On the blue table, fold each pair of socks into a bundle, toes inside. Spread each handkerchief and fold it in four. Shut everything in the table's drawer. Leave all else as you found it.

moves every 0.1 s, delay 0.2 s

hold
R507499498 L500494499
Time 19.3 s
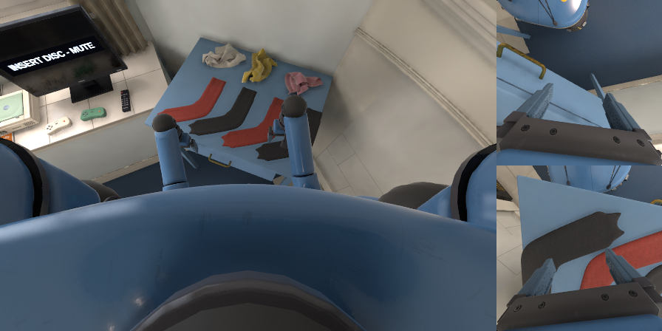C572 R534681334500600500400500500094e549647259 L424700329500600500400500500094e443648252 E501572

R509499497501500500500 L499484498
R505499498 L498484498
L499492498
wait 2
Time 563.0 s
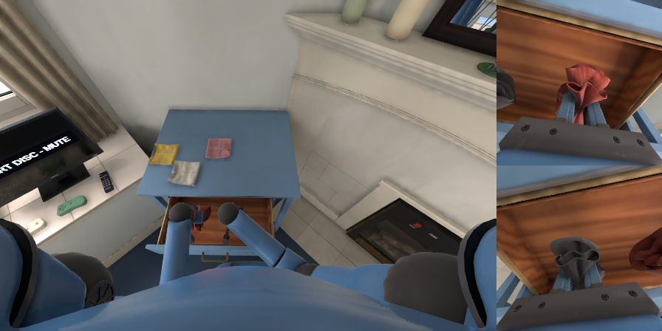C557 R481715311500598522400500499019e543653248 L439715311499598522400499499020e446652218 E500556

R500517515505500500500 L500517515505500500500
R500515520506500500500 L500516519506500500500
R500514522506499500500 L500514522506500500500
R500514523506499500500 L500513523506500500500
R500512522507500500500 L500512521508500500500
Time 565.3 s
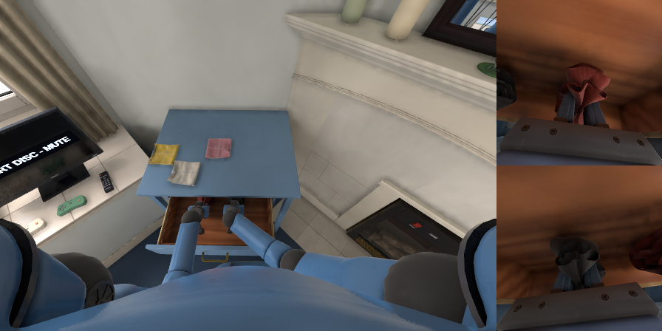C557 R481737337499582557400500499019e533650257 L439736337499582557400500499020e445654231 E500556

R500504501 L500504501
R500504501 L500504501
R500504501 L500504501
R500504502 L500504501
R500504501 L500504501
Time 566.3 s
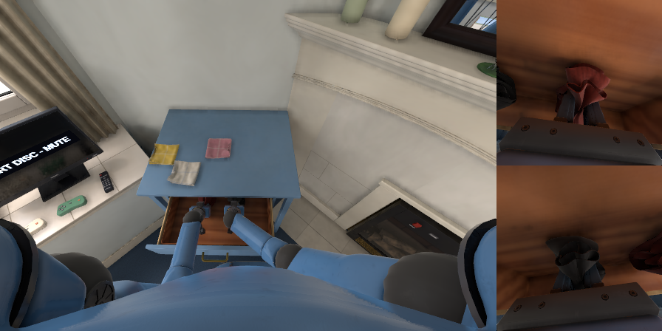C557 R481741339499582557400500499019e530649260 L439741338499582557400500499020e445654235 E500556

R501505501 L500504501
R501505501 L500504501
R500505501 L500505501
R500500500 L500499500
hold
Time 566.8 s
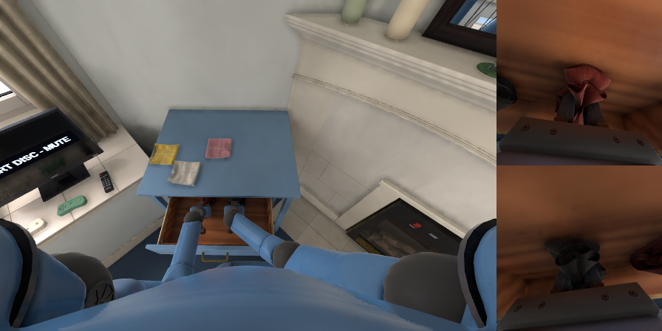C557 R480743340499582558400500499019e528648262 L439743339499582557400500499020e445654237 E500556

hold
R500500500
hold
hold
hold
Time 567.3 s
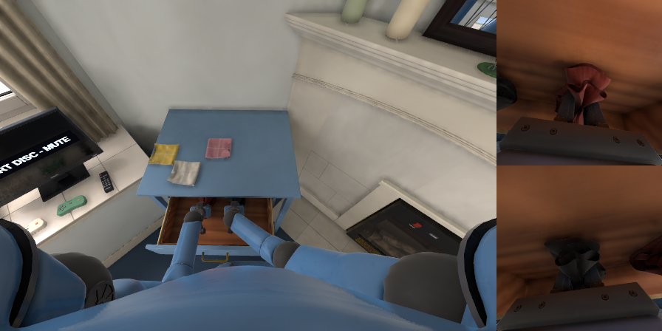C557 R481743339500582557400500499019e528648262 L439743338499582557400500499020e445654236 E500556

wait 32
R500500500500500500511 L500500500500500500510
hold
hold
hold
hold
hold
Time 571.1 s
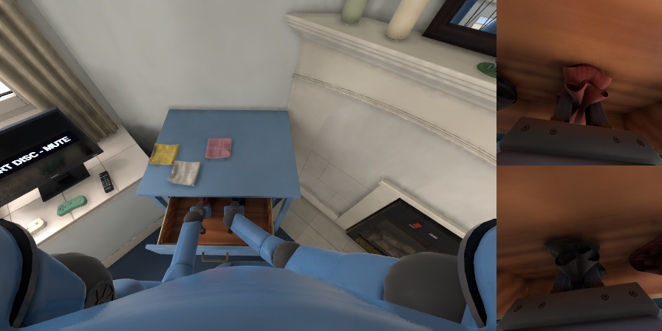C557 R481743339500582557400500499022e528648262 L439743338499582557400500499031e445654236 E500556

R501500500500500500497
hold
hold
R500500500500500500509
hold
hold
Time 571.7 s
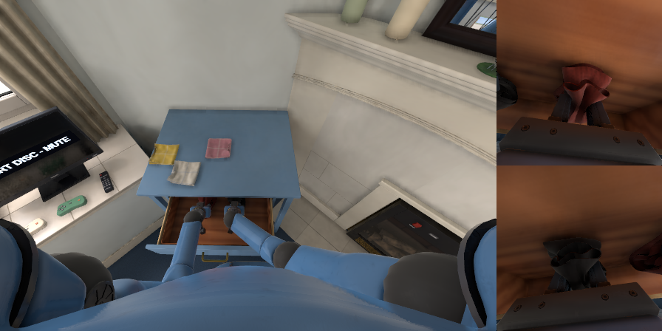C557 R481743339500582557400500499031e529648262 L439743338499582557400500499030e445654236 E500556

hold
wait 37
R500500500500500500515 L500500500500500500515
hold
L500499500
hold
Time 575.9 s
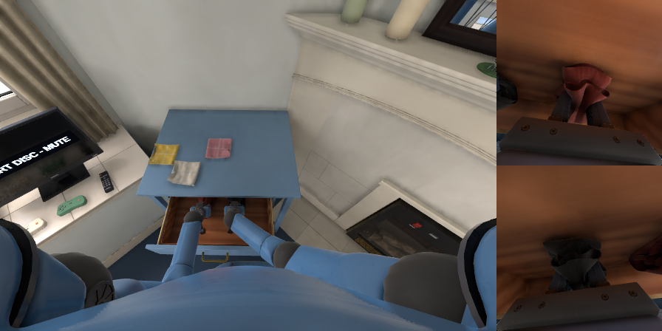C557 R481743339500582557400500499032e529648262 L439743338499582557400500499030e445654236 E500556

hold
L500500500
R500500500500500500515 L500500500500500500515
hold
R500499500
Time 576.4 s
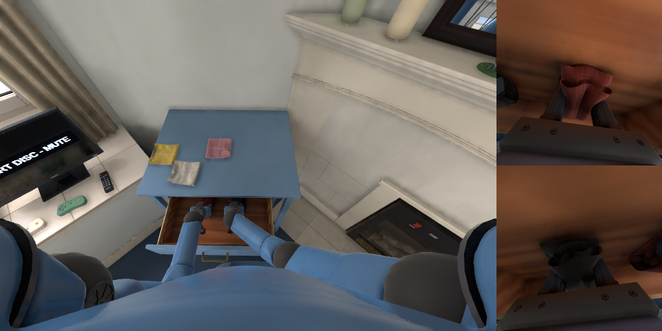C557 R481743339500582557400500499051e529648262 L439743338499582557400500499052e445654236 E500556

hold
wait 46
R500500500500500500515 L500499500500500500515
hold
hold
hold
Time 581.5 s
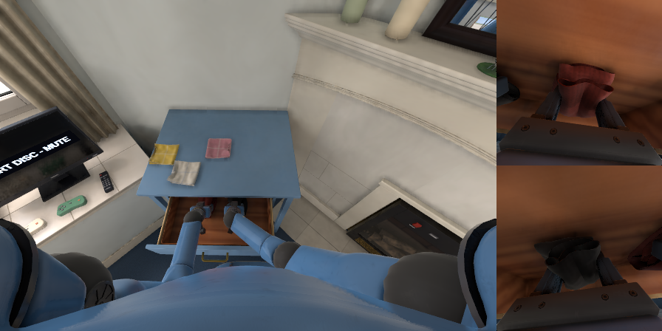C557 R481743339500582557400500499060e529648262 L439743338499582557400500499060e445654236 E500556

R500499500500500500515 L500500500500500500515
hold
L500499500
hold
R500500500500500500504 L500499500500500500504
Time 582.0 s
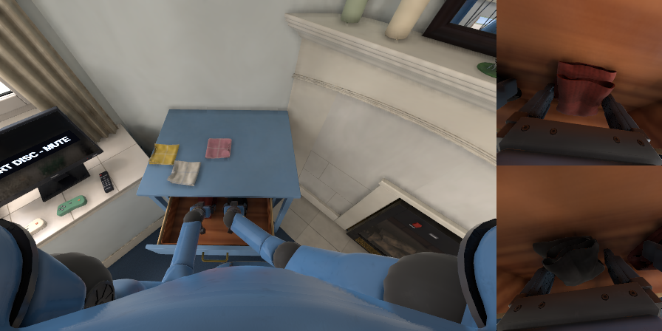C557 R481743339500582557400500499090e529648262 L439743338499582557400500499090e445654236 E500556

hold
R500499500
hold
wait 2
R501497498 L500497498
R503494496 L499494496
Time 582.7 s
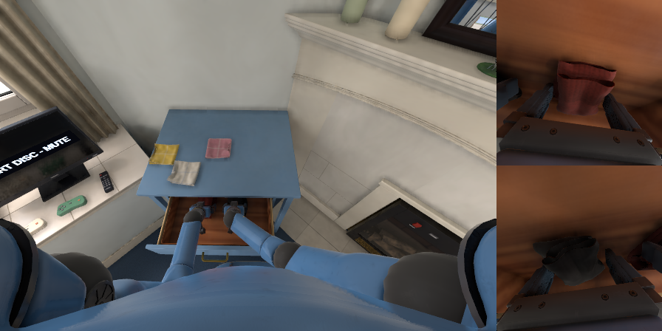C557 R481743339500582557400500499094e529648261 L439743338499582557400500499094e445654236 E500556

R503492495 L499492495501500500500
R503491494 L499491494
R503490492499500500500 L499490492499500500500
R502489491498500500500 L499489492498500500500
R501487490497500500500 L500488490497500500500
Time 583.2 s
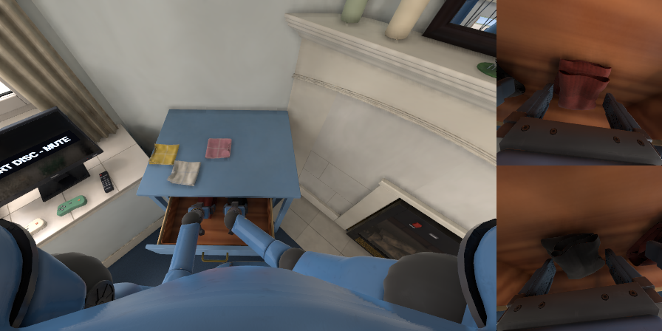C557 R482739337500582557400500499094e533650258 L439739336499582557400500499094e445654232 E500556

R500486488497500500500 L500486489497500500500
R499485486495500500500 L500485487495500500500
R500485484492500500500 L500485485492500500500
R500483483490500500500 L500484483489500500500
R500482481488500500500 L500481481488500500500
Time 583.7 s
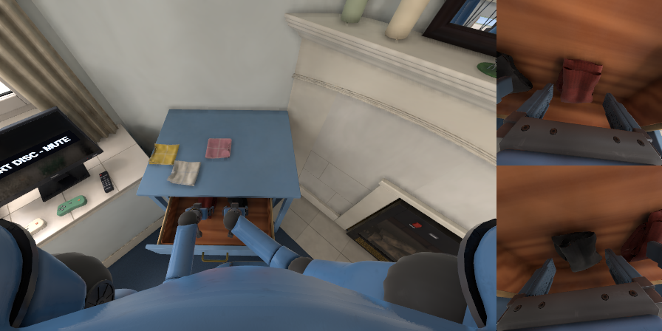C557 R482731330499586551400500499094e538652252 L439731330500586551400500499094e446653226 E500556

R499478482488500500500 L500478482488500500500
R500475483488500500500 L500475483489500500500
R501470485489500500500 L501470485490500500500
R500466487491500500500 L501466486491500500500
R500467489493500499500 L500467489492500500500
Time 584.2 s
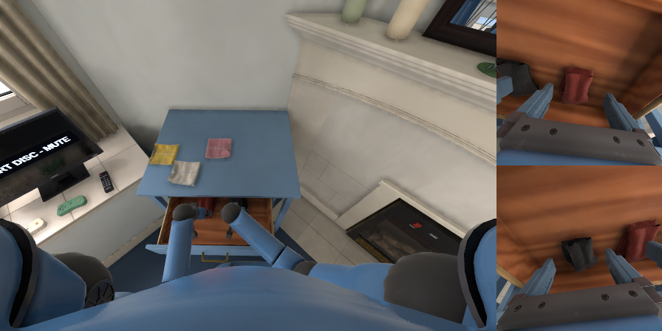C557 R482719320499595531400500499094e542653249 L439719320500595532400500499094e446653222 E500556

R500473491494501499500 L500473491493500500500
R500485495 L500485496
R501495499499500500500
L500500500
hold
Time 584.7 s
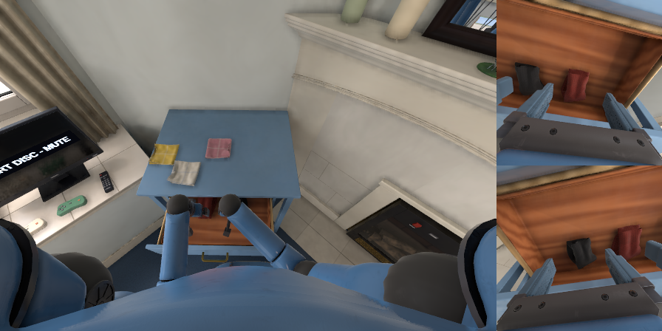C557 R482706315500598521400500499094e542653250 L439706315500598521400500499094e446653223 E500556

hold
hold
R506490507499500500492 L497489507499500500492
R513480514499500500485 L495478514498500500484
R518474519499500500500 L494473519497500500500
R521474521499500499478 L493474521496500500484
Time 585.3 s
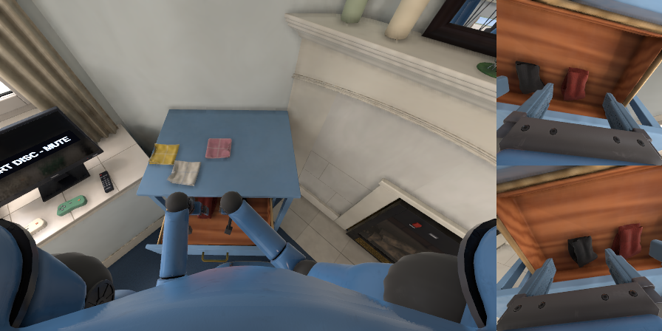C557 R484703318500598520400500499094e542653250 L438703317500598520400500499094e446653225 E500556

R522478525499500499500 L492479524496501501500
R522483528499501499490 L492487526496501501495
R523486533499501498500 L492492528496501502500
R524488537499500498495 L492494531496502502495
R524490541500500498500 L493495533497502502500
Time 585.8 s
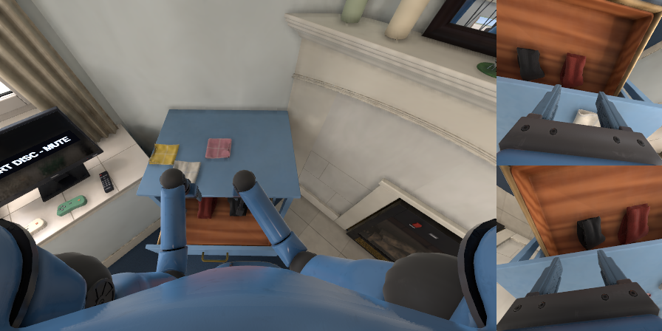C557 R496691331501598518400501500067e541652256 L434692330499599513400499500066e444654243 E500556

R523491543500500498495 L494496534497501502495
R521493543500500498500 L495497532497502502500
R520495542500500498496 L495497530497502502496
R518497539500500498500 L495499526498501501500
R516499536500500498497 L496501523498501501500
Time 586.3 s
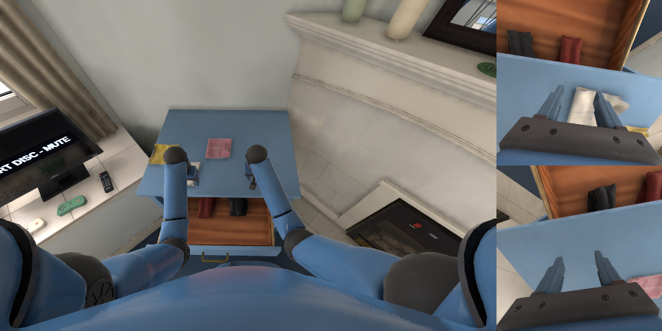C557 R508687354504598517400504499053e538647271 L430690347496600507400495504052e442650264 E500556

R515500535 L497503522498501502500
R515501535501500498497 L498504521498502502495
R514501534 L498506519
R512501531500500499497 L498506517499501501497
R510501526500500499500 L498505515499501502500
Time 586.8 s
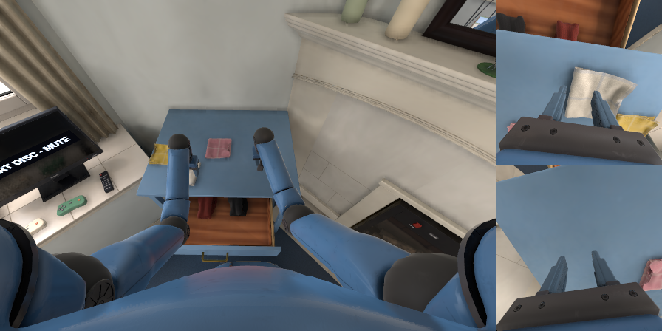C557 R517687374507598517400508499047e537639287 L428692360493600502400493507048e440645279 E500556

R507501520 L499504511
R504500511 L499502505
L500500501500500500500
hold
hold
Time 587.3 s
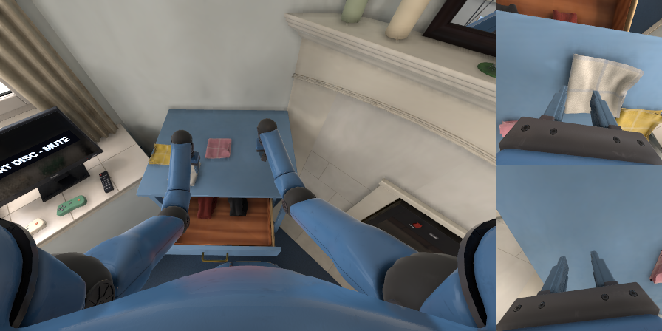C557 R521688385508598517400509499044e537631298 L427694366491600501401491508045e440641286 E500556

hold
hold
hold
R499500500 L499500501
hold
hold
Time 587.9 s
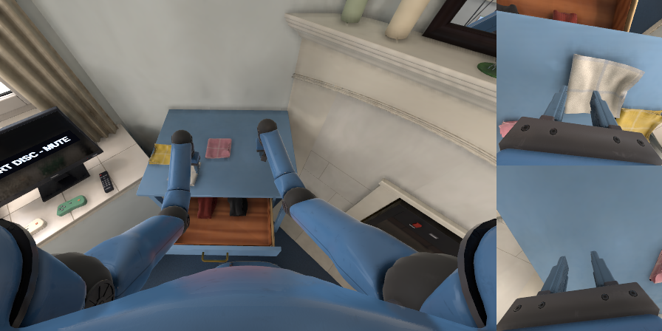C557 R521688385508598517400509499044e537631298 L428694366491600501401491508045e440641286 E500556

hold
L502504501500500501497
L504509501500500502500
L504510502
L503510502500500501500
L502509501500500501500
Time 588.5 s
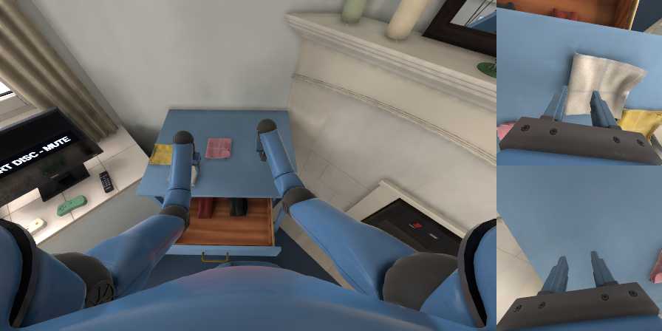C557 R520688385508598517400509499044e537631298 L428696367490599501401490508045e441641287 E500556

L501508500
L501507500
L500505500
hold
L500500500
